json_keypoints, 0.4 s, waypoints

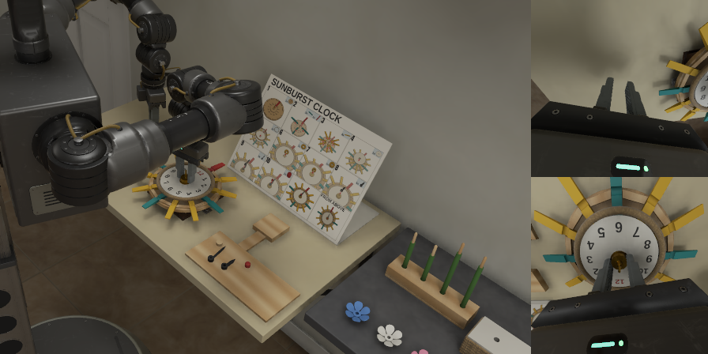R 402 83 69, 0 0 -100, -52 86 0, 25. L 392 321 97, 0 0 -100, -11 -99 0, 22. Base. Camera -76 -1122 1138, 40 66 -63, 89 -44 10
{"right": {"points": [401.3, 82.7, 189.0, 413.4, 63.3, 69.0, 390.0, 101.9, 68.9]}, "left": {"points": [392.3, 320.8, 217.3, 389.5, 299.7, 97.3, 394.1, 341.8, 97.3]}, "base": [0.0, 0.0, 0.000]}

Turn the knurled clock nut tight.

{"right": {"points": [399.4, 82.9, 189.0, 407.4, 67.2, 69.0, 391.5, 98.7, 69.0]}, "left": {"points": [391.9, 321.1, 217.7, 389.1, 299.7, 97.8, 393.8, 341.9, 97.7]}}
